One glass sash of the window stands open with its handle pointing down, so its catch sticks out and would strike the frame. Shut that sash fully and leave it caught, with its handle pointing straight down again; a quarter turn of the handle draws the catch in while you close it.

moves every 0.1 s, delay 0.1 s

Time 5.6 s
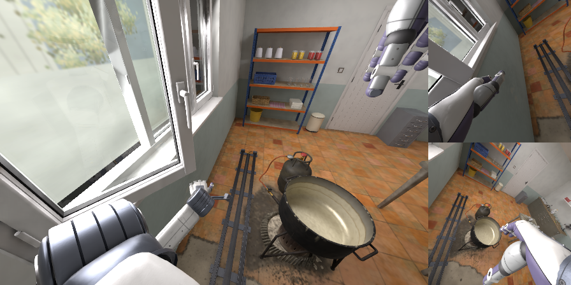C535 R560511307500600500567500574096t515488623i521606624m504606625r487607622l472604602e587488221 L486649351491598519519520404000t564405580i523419605m505416611r487422606l468431591e436639269

L504467500520479497500e527507494
L502466499520480496500e530507489
L500465498521481496500e527506492
L499464497521481495500e522504497
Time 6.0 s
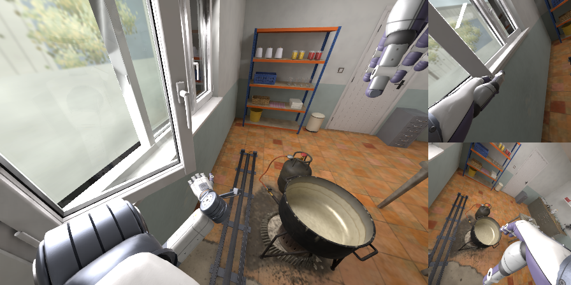C535 R560512307500600500567500574096t515488623i521606624m504606625r487607622l472604602e587489221 L487636352487590541545543421000t564405580i523419605m505416611r487422606l468431591e446641266

L498464497521482494500e521503500
L497462497522482494500e520502503
L496462497522483494500e519502506
L497461496522484493500e519502509
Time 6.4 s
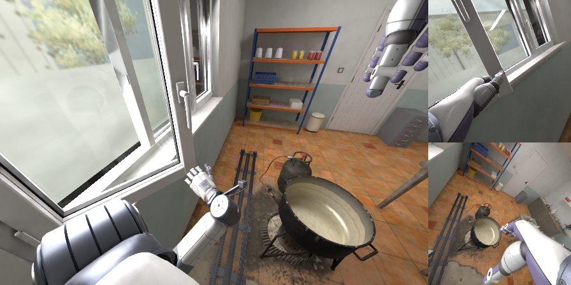C535 R560512307500600500567500574096t515488623i521606624m504606625r487607622l472604602e587488221 L486621351481576562565557449000t564405580i523419605m505416611r487422606l468431591e454642267

L497460496522485492500
L497460496523486491500
L497459497523486491500
L497458497523487490500
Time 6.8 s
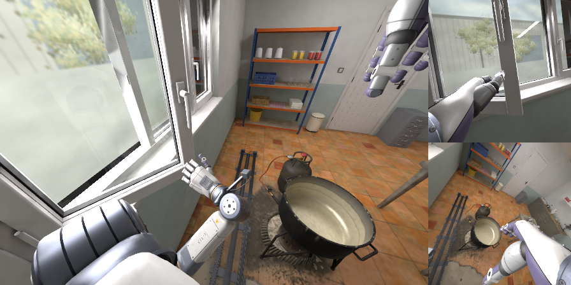C535 R560511307500600500567500574096t515488623i521606624m504606625r487607622l472604602e587488221 L485605350474558578578559482000t564405580i523419605m505416611r487422606l468431591e462642272

L497457498523488488500e522497524
L497457500524490487500
L496456502524492486500
L496455504523495485500
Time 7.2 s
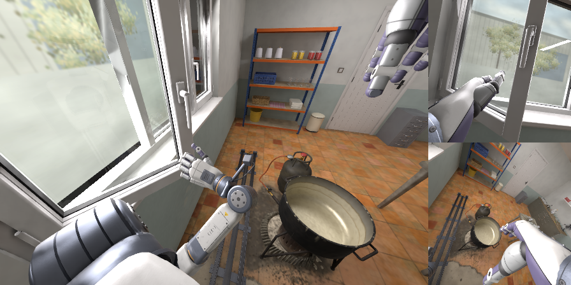C535 R560511307500600500567500574096t515488623i521606624m504606625r487607622l472604602e587488221 L483587350469536588588547512000t564405580i523419605m505416611r487422606l468431591e471641282

L495454505523497483500
L494454507523499482500
L493454508522501482500e520485536
L493459507520502484500
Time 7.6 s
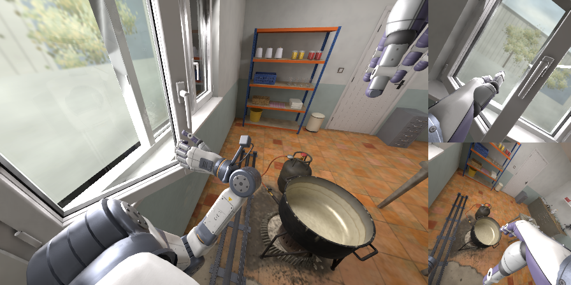C535 R560512307500600500567500574096t515488623i521606624m504606625r487607622l472604602e587488221 L482569352472515595595520525000t564405580i523419605m505416611r487422606l468431591e480636294

L493466505516502487500
L496479503510502492500
L498489501
hold
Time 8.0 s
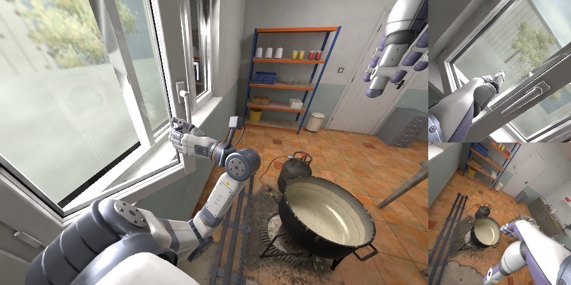C535 R560512307500600500567500574096t515488623i521606624m504606625r487607622l472604602e587488221 L480557354475501597597500525000t564405580i523419605m505416611r487422606l468431591e484632301

hold
hold
L499500505
L497500511
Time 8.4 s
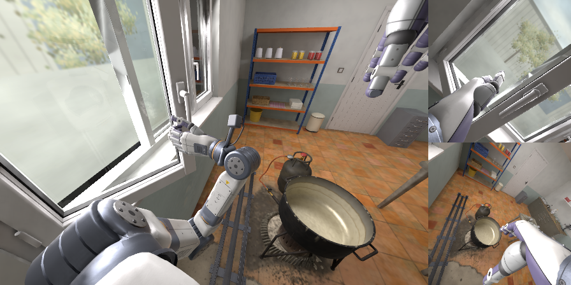C535 R560512307500600500567500574096t515488623i521606624m504606625r487607622l472604602e587488221 L479556355476500597597500524000t564405580i523419605m505416611r487422606l468431591e484632301

L495500518
L495500522
L494500525
L494499525
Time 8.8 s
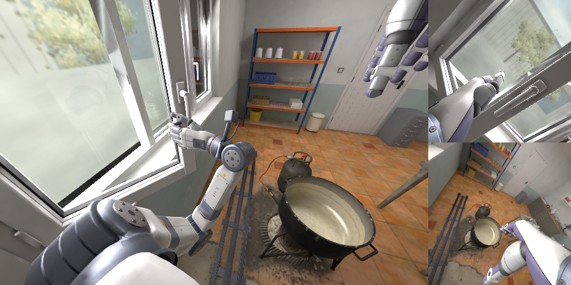C535 R560512307500600500567500574096t515488623i521606624m504606625r487607622l472604602e587488221 L477556363475500597597500525000t564405580i523419605m505416611r487422606l468431591e482631305

L494499523e492496512
L495500520
L497500516
L499500514
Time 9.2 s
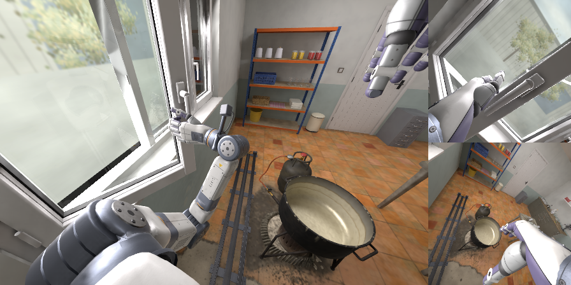C535 R560512307500600500567500574096t515488623i521606624m504606625r487607622l472604602e587488221 L475556371475500597597500525000t564405580i523419605m505416611r487422606l468431591e480630308

L501500512
L504500511
L506500509
L507500508
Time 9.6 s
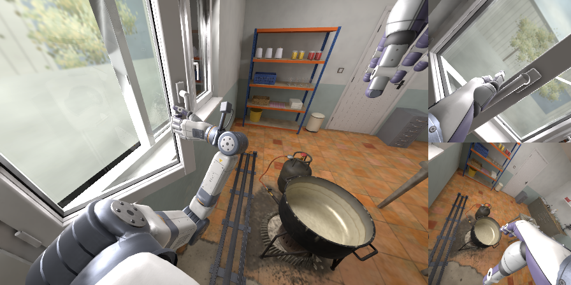C535 R560512307500600500567500574096t515488623i521606624m504606625r487607622l472604602e587489221 L476556375475500597597500525000t564405580i523419605m505416611r487422606l468431591e480628310

L508501507
L509500505501501500500
L510500504
L509499502t499499500l500501499
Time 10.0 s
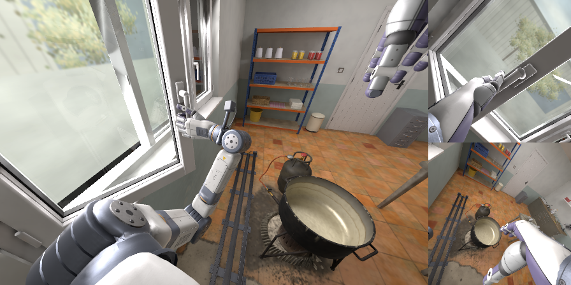C535 R560512307500600500567500574096t515488623i521606624m504606625r487607622l472604602e587488221 L480556377476500597597500524000t564404579i523419605m505416611r487422606l468431592e482628310

hold
L503500501
Lt501501501l501501500
hold
Lt502501502l501501500
Lt501501501i499513493m500514492r501513492
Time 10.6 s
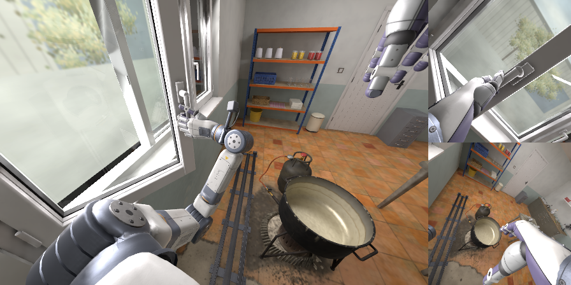C535 R560512307500600500567500574096t515488623i521606624m504606625r487607622l472604602e587489221 L481556377476499597597500524000t563403579i523419605m505416611r487422606l468431591e483628311

hold
Li500512492m500514492r501513492
Li500504497m500512490r500501500
Li500498501m500510490
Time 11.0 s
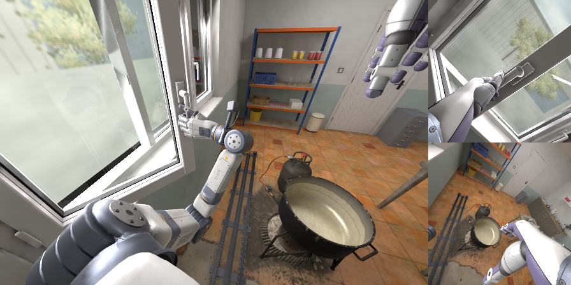C535 R560512307500600500567500574096t515488623i521606624m504606625r487607622l472604602e587489221 L481556377476499597597500524000t564403579i523432598m505432602r488435598l468432591e483628310

Lm500509489
Li500501499m500505492r500502498l500502499
Li500503498m500501498r500503498l500505496
Li500504497m501502498r500504497l501505496
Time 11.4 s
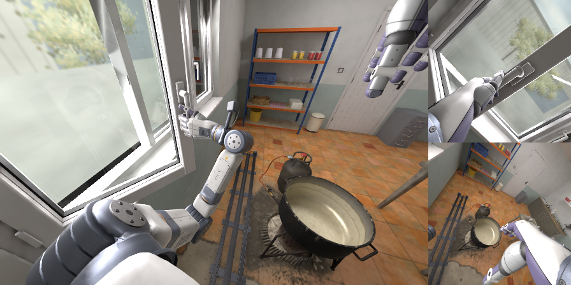C535 R560512307500600500567500574096t515488623i521606624m504606625r487607622l472604602e587489221 L481556377476499597597500524000t564403579i522432598m504441591r488434598l468433590e483628311

Li500504497m501502497r500504497l501505497
Li500505496m500503496r500505496l501504498
Li500505495m499503496r500505496l501504497
Li500505495m500503496r500505496l501504497
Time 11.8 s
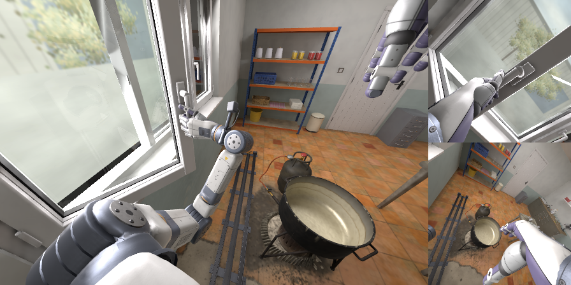C535 R560512307500600500567500574096t515488623i521606624m504606625r487607622l472604602e587489221 L481556377476498597597500524000t564403578i522437594m505442589r488439595l469439586e483628310

L502500502m500502496
L502500502i500503497m500502496r501503497
L501500503i500503497m500502496l500502499
L500500503i500503497m500502496r500503497
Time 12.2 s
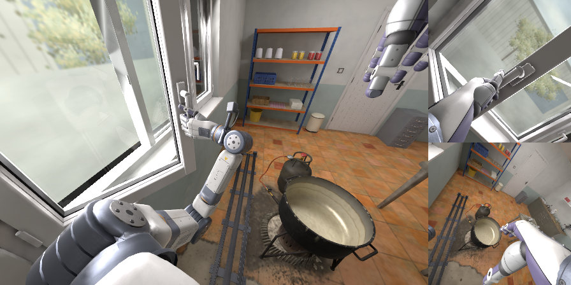C535 R560511307500600500567500574096t515488623i521606624m504606625r487607622l472604602e587489221 L481556377476498597597500524000t565403577i522440591m505444585r488442591l470441584e482628311

L498500503i500503497m500502496r500503497l500502499
L497500503i500503497m500502496
L496500504i500503497m500502496r500502497l501501499
L494500504i500502497m500501496r500502497l501501499
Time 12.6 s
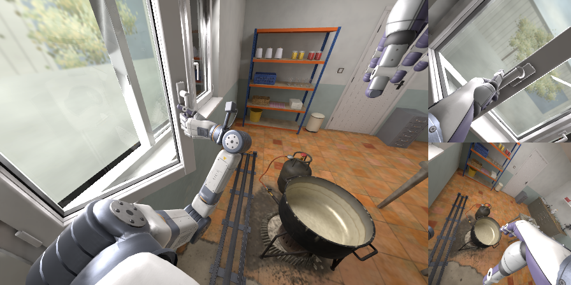C535 R560512307500600500567500574096t515488623i521606624m504606625r487607622l472604602e587489221 L479556378476498597597500524000t564403577i523444588m505446581r488445588l470443583e481628311

L493500504i500502496m500501496r500502497l500501499
L492500503i500502496m500501496r500502497l500501499
L491500502m500501496r500502497l500501499
L488500501497500501500i500502496m500501496r500502497l500501499
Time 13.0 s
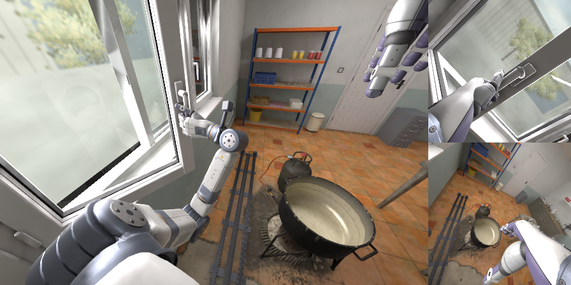C535 R560512307500600500567500574096t515488623i521606624m504606625r487607622l472604602e586488220 L477556379476498597597500524000t564403577i522447584m505449578r488448585l470445581e479628311

L483500499495499504500i500502496m500501496r500502497l500501499e488502503
L477500497492499508500m500501496r500502497l500501499e482503503
L471499492489498511500i500502496m500501496r500502497l500501499e478504501
L466498488486498513500m500500496r500501496l500501499
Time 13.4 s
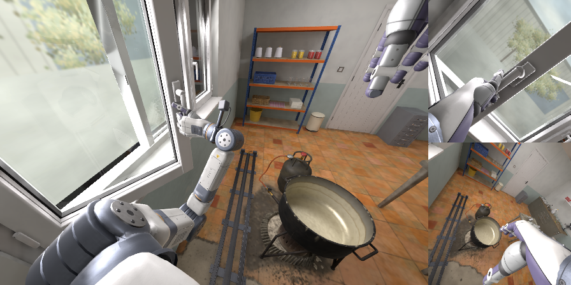C536 R560512306499600500567501574096t515488623i521606624m504606625r487607622l472604602e585488220 L472556380475501597596508525000t563402576i522450581m505452575r488452582l470447580e472628311

L464496486485498514500i500501496m500500495r500501496l501501499
L463494486485498515500i500501496m500500495r500501496l501501499
L465493488485498515500i500501496m500500495r500501497l500501499
L466491490485498515500i500501496m500500495r500501497l500501499
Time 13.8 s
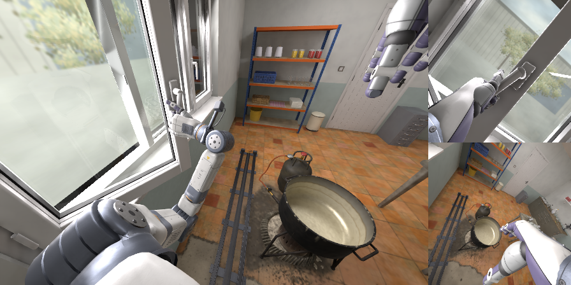C536 R560512306499600500567501574096t515488623i521606624m504606625r487607622l472604602e585488219 L464557379469512594592530526000t564403577i522454578m505456572r488455579l471449579e465630310

L467490491485498514500i500501496m500500495r500501497l500501498e477497507
L467488492485498514500i500501496r500501496e477496508
L467487492484497513500i500501496m500499495r500501496l500501498e478494509
L468486493484497513500i500501496m500499495r500501496
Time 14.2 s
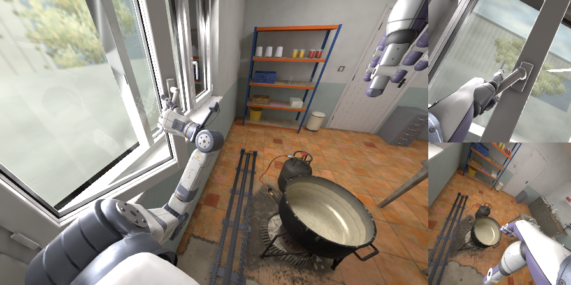C536 R560512306499600500567501574096t515488623i521606624m504606625r487607622l472604602e585488219 L455556379461521590582552524000t564403577i522457576m505458569r489458576l471451577e457628312

L469485493484496513500i500501496m500499495l500501498
L470484493483496513500i500501496m500499495r500501496
L471483494483496512500i500501496l500501498
L472482495483496512500i500500496m500499495r500501496
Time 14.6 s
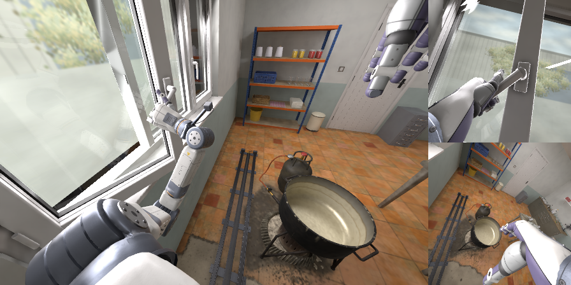C536 R560512306500600500567500574096t515488623i521606624m504606625r487607622l472604602e586488219 L447554381451528583570569518000t564403577i522460573m505460566r489460574l471453576e450627314

L472481496482495512500i500500496l500501498
L473480497482495512500i500500496m500499495r500501496e484484517
L474479497482494511500i500500496l500501498e484482519
L475478498481494511500i500500496m500499495r500500496e485480520
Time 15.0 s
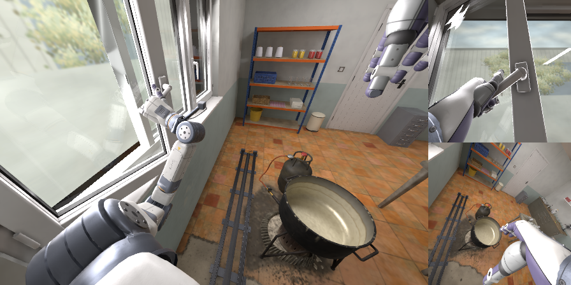C536 R560512306500600500567500574096t515488623i521606624m504606625r487607622l472604602e586488219 L438551383441533574556582508000t564402577i522461571m505462564r489462572l471455575e443623317

L476477499481493510500i500500496r500500496l500501498
L479478499482494509500i500500496m500498495
L485476497485494507500i500500496r500500496
L491479495489495504500i500500496m500498495l501501498
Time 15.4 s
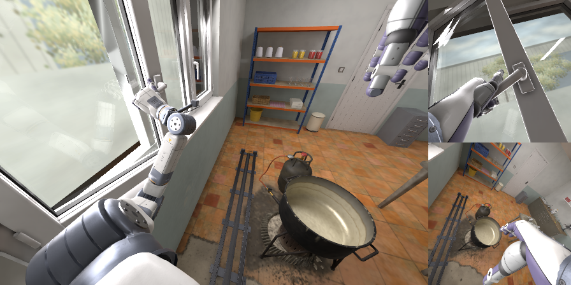C536 R560511306500600500567500574096t515488623i521606624m504606625r487607622l472604602e587488219 L430546385432537563544590495000t564402577i522463568m506463562r489464571l471457573e438618321

Li500500496r500500496
L501488492495498499500i500500496m500498495r500500496
L503489492i500500496l500501498
Li500500496m500498495r499500496
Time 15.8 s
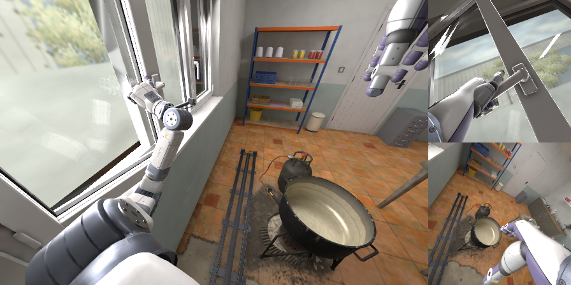C536 R560511306500600500567500574096t515488623i521606624m504606625r487607622l472604602e587488219 L428544385429537559540591491000t564403578i522465566m506464560r489465568l472458572e437617322

Li500499496
L501489494494498499500i500499496m500497495r500500496l500501498
L496483495488496503500
L489479499482494506500r500500496e492480518
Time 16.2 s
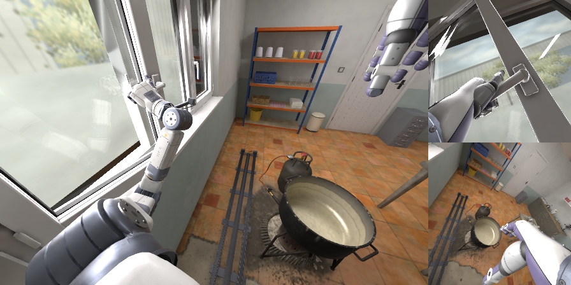C536 R560511306500600500567500574096t515488623i521606624m504606625r487607622l472604602e587488219 L428543385428536559538592490000t564404579i522466564m506465559r489466566l472460570e436616323

L482478505481492506500l500501498e490476519
L477482510484490503500r500500496e492478518
L475485511489489500500e495482516
L477483510493489498500r500499495l500500497e498484516
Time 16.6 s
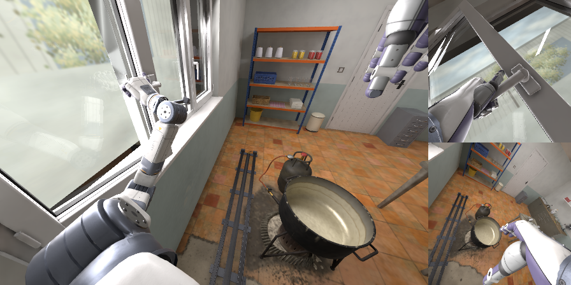C536 R560512306500600500567500574096t515488623i521606624m504606625r487607622l472604602e588488219 L420540389419536547529593478000t563402578i522467563m506466558r489468564l472462570e431611325

L479485509496489496500e501486514
L482488507498489495500e502488513
L484490506499490494500r500499495l500500497e503489513
L487493506499491493500e504490513
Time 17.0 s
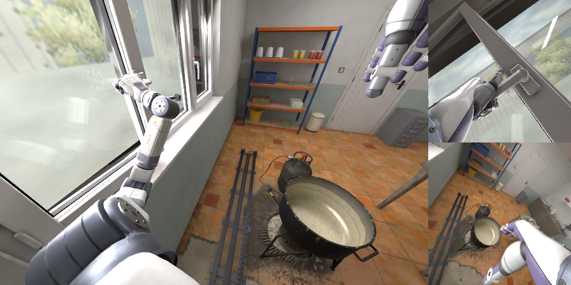C536 R560512306500600500567500574096t515488623i521606624m504606625r487607622l472604602e588488219 L409540394415536539532593484000t564403578i522467563m506466558r489468561l472462569e430609326

L489495506500492493500e505491511
L491496506499493493500r500499496e505491511
L494495504498494494500e504492510
L495499503497494495500r499499497l501500498e504493509
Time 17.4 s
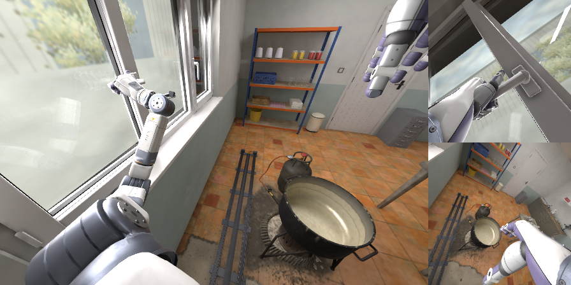C535 R560512307500600500567500574096t515488623i521606624m504606625r487607622l472604602e588489220 L402540398414537536535593489000t564404579i522467563m505465557r489468558l472462567e429607328

L496498503r499499497
L497498503497495496500r500499497
L497498503497495497500r500499497l500500498
L497498503497495497500r500499497
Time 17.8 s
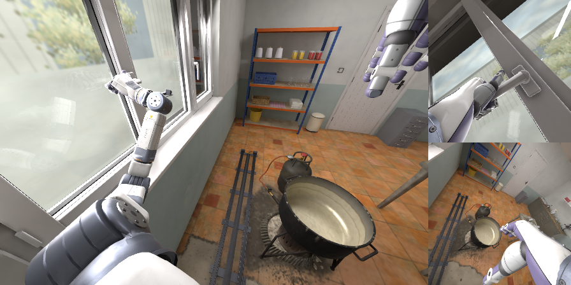C535 R560512307500600500567500574096t515488623i521606624m504606625r487607622l472604602e587488220 L399540399413538533537593490000t564404579i522466563m505464557r488467557l473462565e428606329

L497498503
L496498503r500499497l500500498
L494498504m500497498r500499497
L492498504r500499497
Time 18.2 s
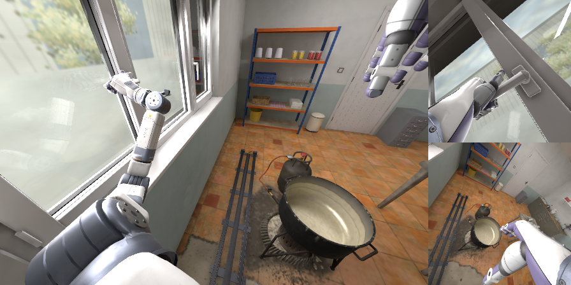C535 R560512307500600500567500574096t515488623i521606624m504606625r487607622l472604602e586488221 L397540399413537533536593491000t564404579i521467562m505465556r488466556l472462564e427607328

Lr500499497l500500498
L493499504496495495500r500499497
Lr500499497
Lr500499497l500500498
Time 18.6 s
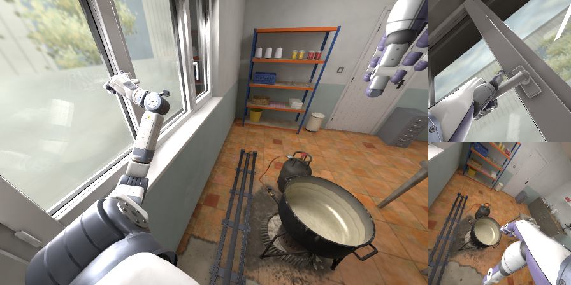C535 R560512307500600500567500574096t515488623i521606624m504606625r487607622l472604602e586488221 L396540400413535533534594492000t564404579i521467562m505465556r488466554l472463563e426607328

L493499503496495494500
L495502504499495493500r500499497
L497505504502495492500l500500498
L498510506507495490500
L498515509511496489500r500499497l500500498
